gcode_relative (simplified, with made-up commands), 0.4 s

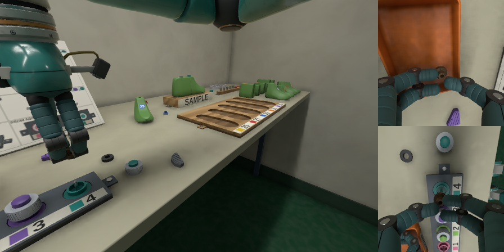R 435 -122 927, 0 -1 -100, -100 7 0, 2, tips 0 -11 129, 12 10 131, -12 6 130. L 569 -8 870, 24 -8 -97, 97 -7 25, 6, tips 0 13 130, 12 -12 131, -12 -8 129. Base. Head -52 22. Camera 165 -73 1054, 58 -73 -37, -78 -62 0

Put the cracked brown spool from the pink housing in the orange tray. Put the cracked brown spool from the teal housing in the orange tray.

T1 G91 G1 X0.0 Y0.0 Z0.0 A0.0 B0.0 C0.0 S0.0
T2 G91 G1 X0.0 Y0.0 Z0.0 A0.0 B0.0 C0.0 S13.5
T2 M100 (thumb) 0.0 1.0 0.0
T2 M100 (index) 0.0 -1.1 0.0
T2 M100 (middle) 0.0 -3.5 1.0
